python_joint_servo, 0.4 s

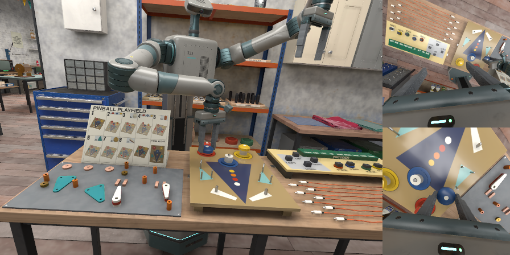R joints 72 37 -90 117 -108 87 76, 507 -145 121, 0 -1 -100, 8 -100 1, 57. L joints 121 35 -98 83 -66 103 -131, 632 231 533, 0 0 -100, 0 -100 0, 128. Torso joints 833. Base. Camera 1130 -598 452, -82 48 -30, 48 87 7
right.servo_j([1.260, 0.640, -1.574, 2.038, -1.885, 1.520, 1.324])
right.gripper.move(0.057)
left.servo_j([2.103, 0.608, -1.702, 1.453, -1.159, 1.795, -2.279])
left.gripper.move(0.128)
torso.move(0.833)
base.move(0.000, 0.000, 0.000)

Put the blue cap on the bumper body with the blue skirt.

right.servo_j([1.254, 0.407, -1.564, 1.884, -1.886, 1.545, 1.396])
right.gripper.move(0.047)
left.servo_j([2.104, 0.609, -1.702, 1.454, -1.158, 1.795, -2.278])
